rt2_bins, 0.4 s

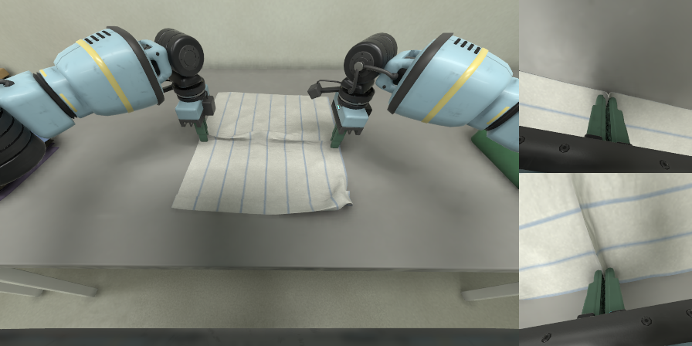R 618 -203 14, 1 0 -100, 100 -7 1, 3. L 643 154 14, 0 0 -100, 100 -6 0, 3. Base. Head 0 52. Camera 227 0 372, 62 0 -78, 0 -100 0

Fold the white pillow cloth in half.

0 129 128 140 128 127 129 249 128 129 140 128 125 128 246 128 128 128 128 128
